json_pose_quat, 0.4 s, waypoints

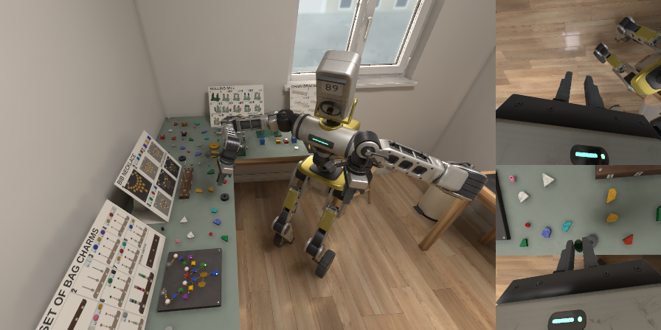R 446 -305 149, 28 -19 -94, -55 -83 0, 16. L 339 213 318, 0 -1 -100, -87 -49 0, 24. Base. Camera 942 314 877, -58 -52 -63, -66 75 -1
{"right": {"position": [0.446, -0.305, 0.149], "rotation": [0.049, 0.943, -0.286, 0.165], "gripper": 0.016}, "left": {"position": [0.339, 0.213, 0.318], "rotation": [0.003, 0.863, -0.505, 0.002], "gripper": 0.024}, "base": [0.000, 0.000, 0.000]}

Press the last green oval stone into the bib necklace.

{"right": {"position": [0.448, -0.306, 0.148], "rotation": [0.049, 0.943, -0.285, 0.164], "gripper": 0.007}, "left": {"position": [0.340, 0.212, 0.318], "rotation": [0.004, 0.863, -0.506, 0.000]}, "base": [0.100, -0.003, -0.062]}
